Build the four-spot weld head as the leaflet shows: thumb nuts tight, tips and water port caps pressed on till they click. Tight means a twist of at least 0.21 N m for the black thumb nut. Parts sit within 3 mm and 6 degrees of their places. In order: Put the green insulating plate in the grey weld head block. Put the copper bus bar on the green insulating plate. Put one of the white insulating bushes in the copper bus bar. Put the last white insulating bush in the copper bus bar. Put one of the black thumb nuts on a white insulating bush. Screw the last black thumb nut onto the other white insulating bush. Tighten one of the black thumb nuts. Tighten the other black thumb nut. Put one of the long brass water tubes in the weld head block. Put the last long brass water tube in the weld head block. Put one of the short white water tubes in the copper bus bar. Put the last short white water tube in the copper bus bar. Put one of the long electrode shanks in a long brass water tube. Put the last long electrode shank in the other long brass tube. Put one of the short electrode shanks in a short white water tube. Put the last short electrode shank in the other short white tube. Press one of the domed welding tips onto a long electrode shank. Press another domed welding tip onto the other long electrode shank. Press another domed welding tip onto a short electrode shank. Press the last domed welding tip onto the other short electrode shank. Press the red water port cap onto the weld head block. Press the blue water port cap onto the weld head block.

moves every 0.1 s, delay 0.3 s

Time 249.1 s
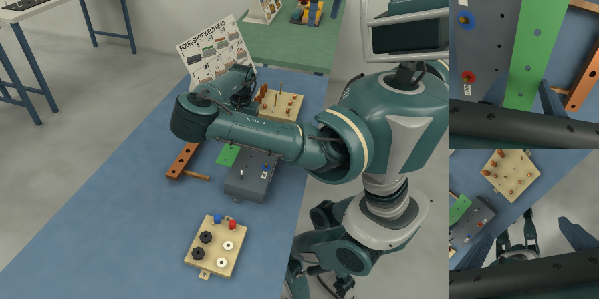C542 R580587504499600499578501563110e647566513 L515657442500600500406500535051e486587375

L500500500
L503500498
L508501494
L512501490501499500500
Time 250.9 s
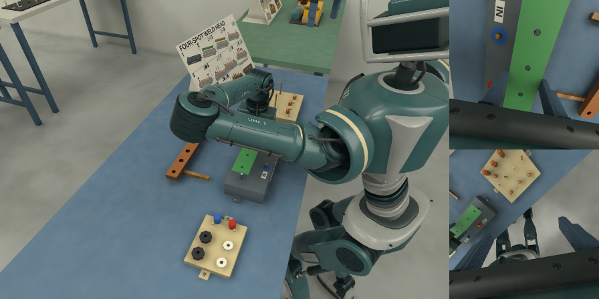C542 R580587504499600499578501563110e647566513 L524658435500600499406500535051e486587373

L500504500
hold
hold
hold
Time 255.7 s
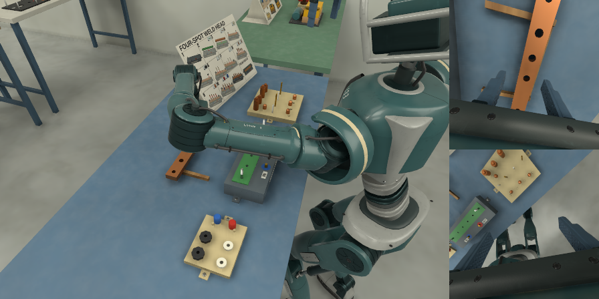C542 R580587504499600500578501563110e647567513 L470659446501600499406501534060e484594374

hold
L501500502 B500500501
L501500504500501500500 B500500503
L502500505 B500500506
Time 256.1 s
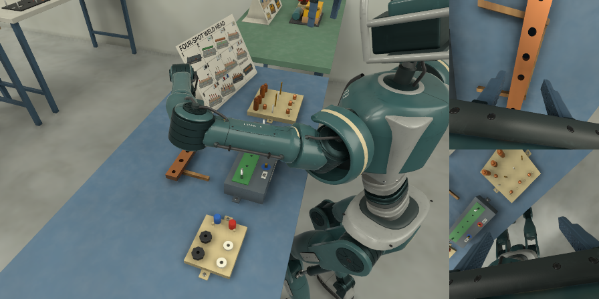C542 R580587504499600499578501563110e647567513 L470659447500600499406501534060e484594374

L502500507500501500500 B500500507
L503500508500502500500 B501500509
L504500510 B501500510
L504500512500502500500 B501500512
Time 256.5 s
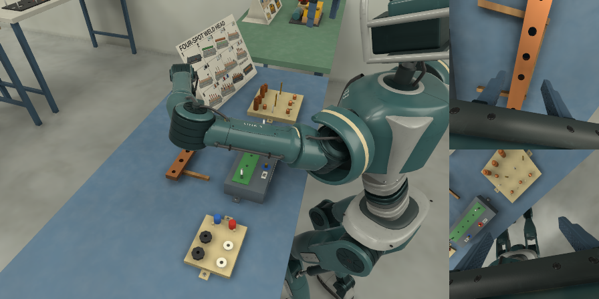C542 R579587503499600499577501564110e646567513 L470659447500600499406501534060e484593374

L504500513500503500500 B500500513
L505500514500504500500e501496514 B500501515
L506500516500503500500e501496516 B500501516
L507500517500503500500e501497517 B501500517
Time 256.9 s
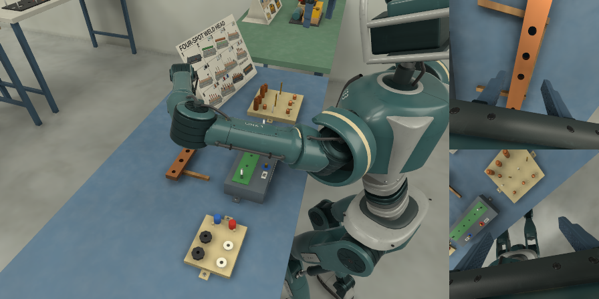C542 R576587503499600499575501567110e642567515 L470659447500600499406501534060e485593375

L507500518500504500500e501498517 B501500519
L507500520500505500500 B501500520
L507500521500504500500 B501500521
L508501521500504500500 B501500522
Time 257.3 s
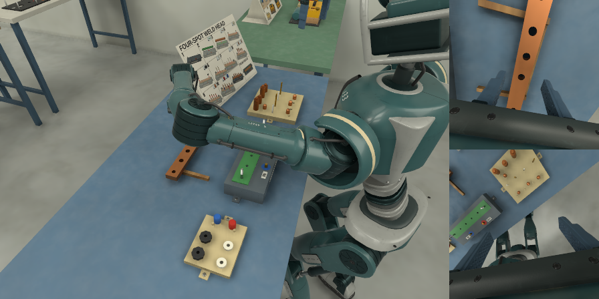C542 R571587501499600499571501570110e636567516 L470659447500600499406501534060e486592376

L508500522501505500500 B501501523
L508500523501505500500 B501501524
L509500523500505500500 B501500524
L509500524500505500500 B501500525
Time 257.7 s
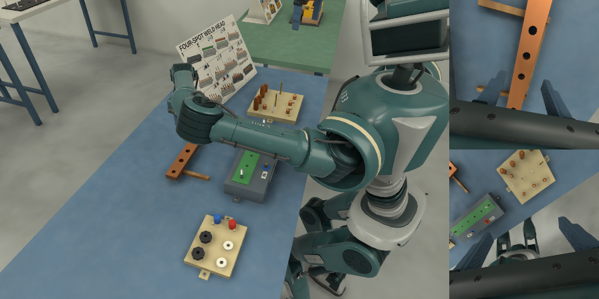C542 R564587498499600499567501575110e629567518 L470659447500600499406501535060e488592376

L509499525500505500500 B501500525
L509500524500505500500 B501501525
L509501524500505500500 B501501525
L509500525500505500500 B501500526
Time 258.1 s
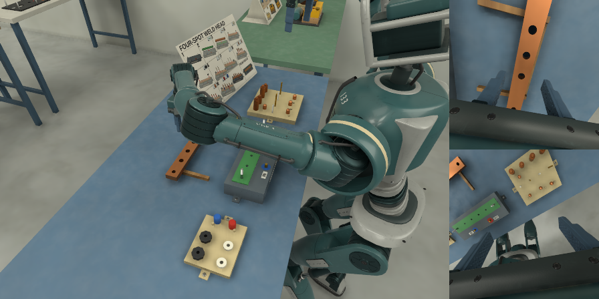C542 R557587495499600499561501579110e620566519 L470659448500600499406501534060e491592377

L510500525500505500500 B501500526
L510500524500505500500 B501500525
L509500523500505500500 B501501525
L508500523501505500500e505499521 B501500525
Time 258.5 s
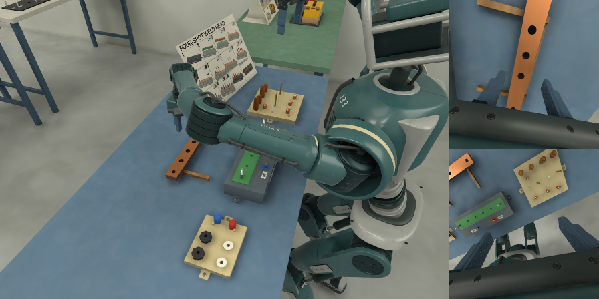C542 R550587491499600499555501584110e611566519 L470659448500600499406501534060e494593378

L508500523501505500500 B501500524
L508500523500505500500 B501500523
L508500522500505500500 B501501522
L508500520500504500500 B501501521
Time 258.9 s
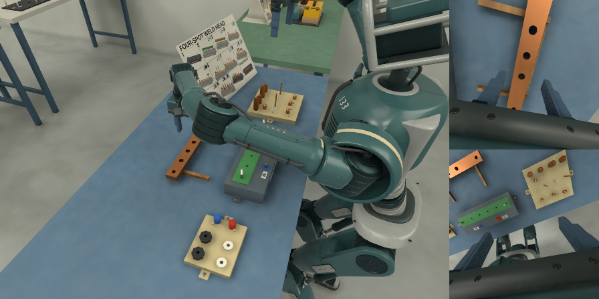C542 R544587487500600499549501587110e602567519 L470659447501600499406501534060e497593379

L507500519500504500500 B501500520
L507500519500504500500 B501500519
L506500518500504500500 B501500518
L506500515500503500500 B501500517
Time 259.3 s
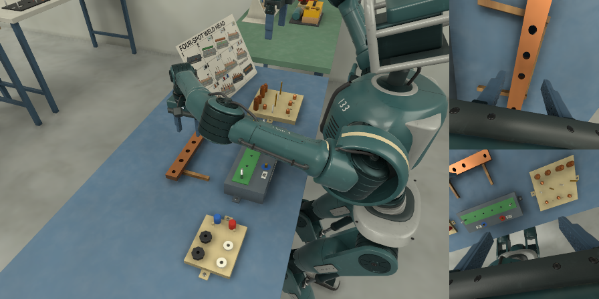C542 R538587482500600499543501590110e595567519 L470659448501600499406501535060e500595380

L505501514500503501500 B500500515
L505500513 B500500514
L504500512500502500500 B500500512
L504500510500502500500 B501500511
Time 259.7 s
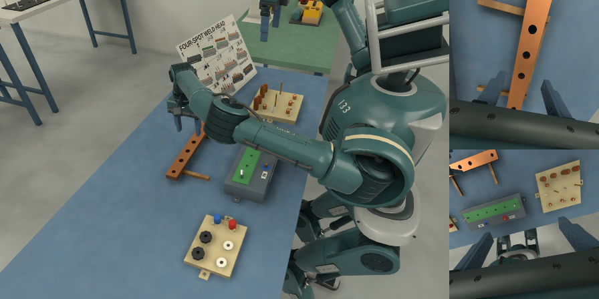C542 R534587479500600499539501592110e589567518 L470659448501600499406501535060e503596381

L503500509500502500500 B501501509
L502499507 B500501507
L501500505500501500500 B500500505
L501500503 B500500503
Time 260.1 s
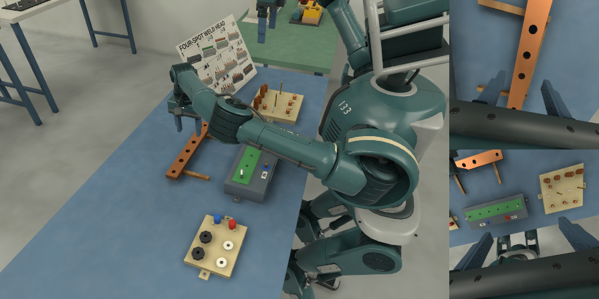C542 R532587477500600499536501593110e585567517 L470659448500600499406501534060e504596382

L501500502
hold
hold
hold
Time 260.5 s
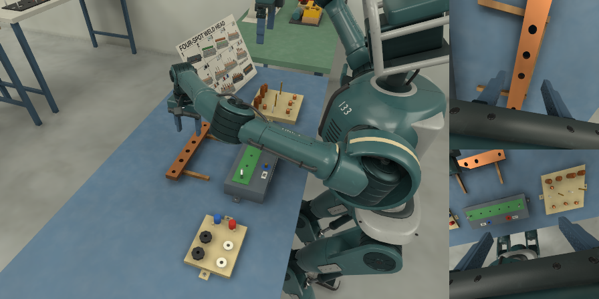C542 R531587476500600499535501594110e584567517 L470659448500600498406501534060e505597383

hold
hold
R504509507500506500460e512499505 L497506490
R508519515500513500460e524497510 L493512479
R510525521500518500460e529500514 L490518470501499500500
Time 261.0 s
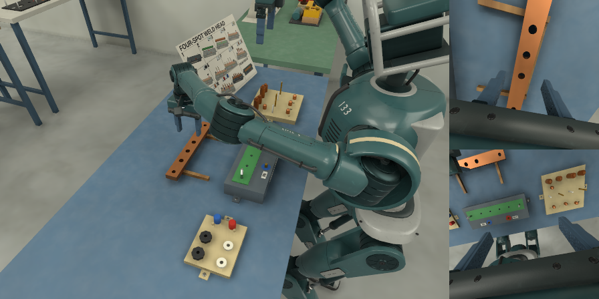C542 R531587476500600499535501594110e584567517 L470659448500600499406501534060e505597383

R511526522500519500460e524506516 L490520470
R511526522500519500460e521512517 L493525479
R511526523500519500460e519515517 L497527492
R511527523500519500460e519516516 L500526499
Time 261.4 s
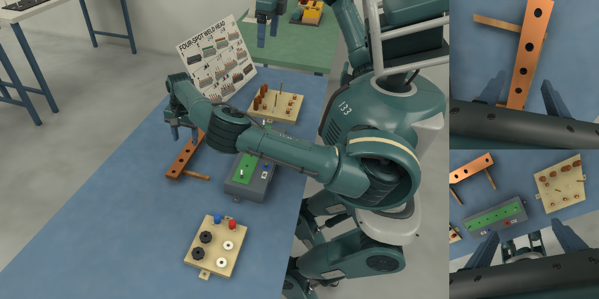C542 R535596483500600499555501583079e594567522 L466665437500600499406500534060e502598372

R511527522500519500460e519516515 L500523500
R511527522500519500468e519516514 L500514500
R511526522500518500500
R511527522500519500500
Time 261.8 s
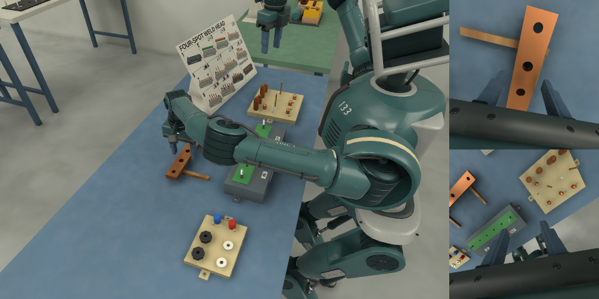C542 R539607493499600499576501565043e602574529 L466676435500600499406501534060e501603371

R511527522500519500500
R511527522501519500500
R511526522501519500500
R511526522500519500500
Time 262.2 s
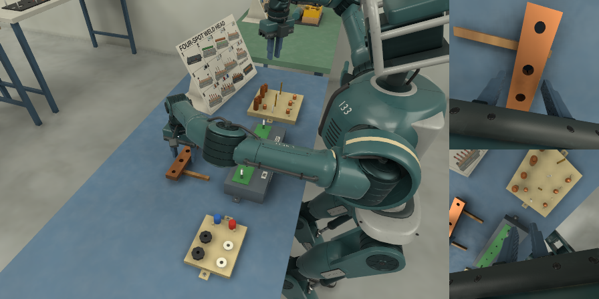C542 R544618502499600499591501542020e610581534 L466677435500600499406501534060e501604371

R511527523500519499500
R511527522500519499500
R511527522500519500500
R511527522500519500500
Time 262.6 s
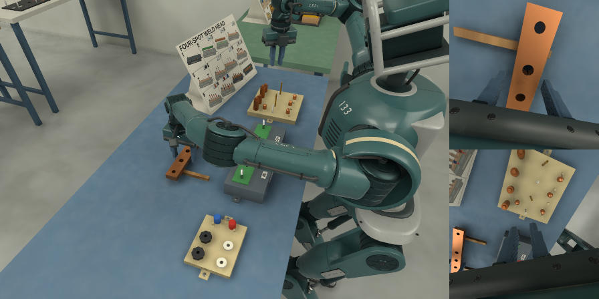C542 R549630511500600500599500516020e618590538 L466677435500600499406500534060e501604371

R511527522501518500500
R511526522501518500500
R511526522500518500500
R510524520500515500500
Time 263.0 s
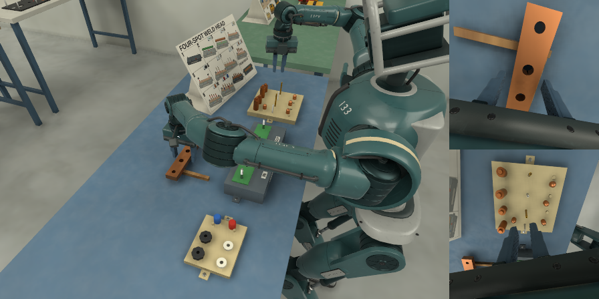C542 R554642522500600500599500485020e625599539 L466677435500600499406500534060e501604371

R509521517500510500500
R505512510501505500500
R502504504
hold
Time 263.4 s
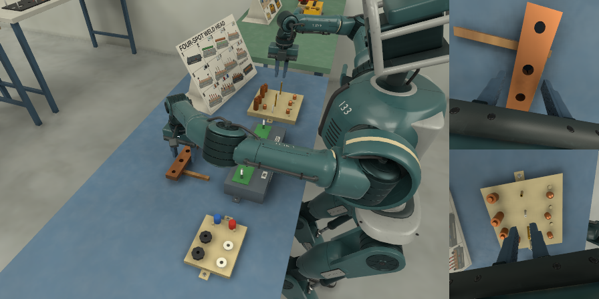C542 R557651529500600500595500468020e631606539 L466677435500600499406500534060e501604371

hold
L500489500
L500477501
L502465507
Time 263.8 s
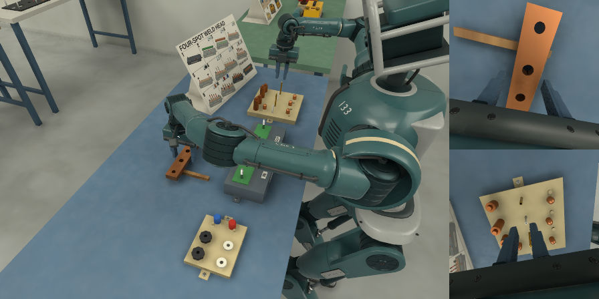C542 R558652530500600500594500466020e632607539 L466677435500600499406500534060e501604371

L505463513
L507468517
L506479515
L504490510
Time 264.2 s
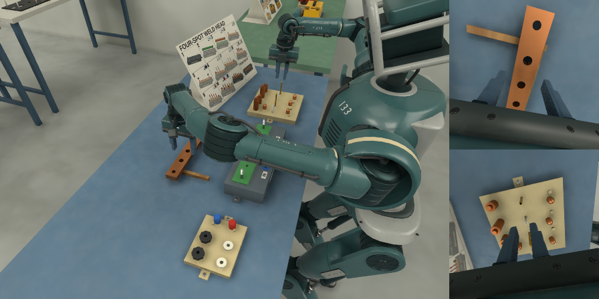C542 R558652530500600500594500466020e632607539 L467665438500600500406500534060e502598373

hold
hold
hold
L502512506
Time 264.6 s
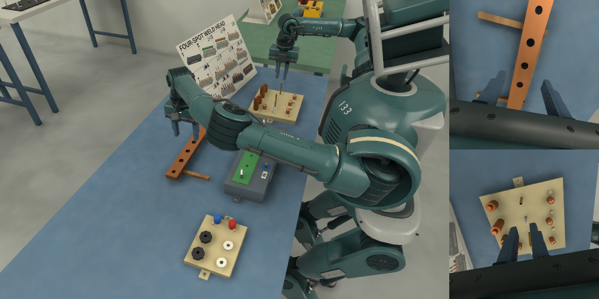C542 R558652530500600500594500466020e632607539 L468659442500600499406500534060e503596376

L504524511
L504532513
L502532509
L502530505
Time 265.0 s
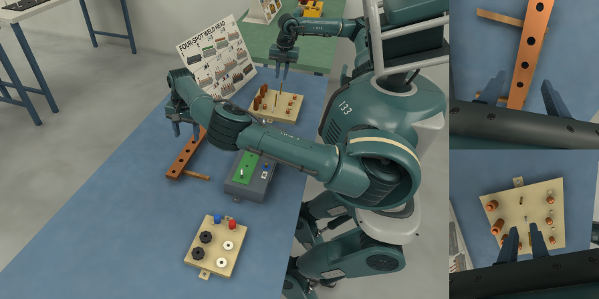C542 R558652530500600500594500466020e632607539 L469665445500600499406501534060e503599379

L501525502
L500515500
hold
hold
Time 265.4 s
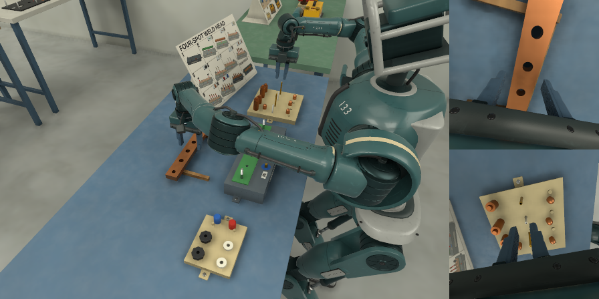C542 R558652530500600500594500466020e632607539 L470676447500600499406501534060e503605382

hold
L500500500500500500460
L500500500500500500460
L500500500500500500460
L500500500500500500460
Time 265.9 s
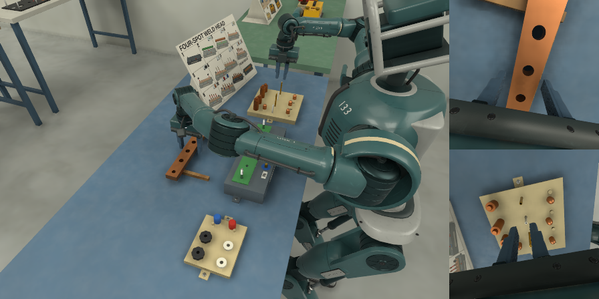C542 R558652530500600500594500466020e632607539 L470677447500600499406500534060e503606382

L500500500500500500460
L500500500500500500490
L500500500500500500490
L500500500500500500490
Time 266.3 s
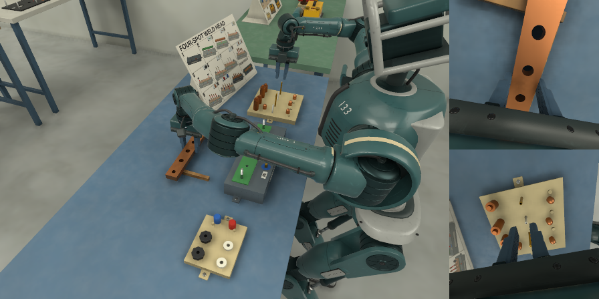C542 R558652530500600500594500466020e632607539 L470677447500600499406500534040e503606382

L500494500
L500485500
L505474500
L512462499
L525462497
L536464494e500471481
L544470493e502471480
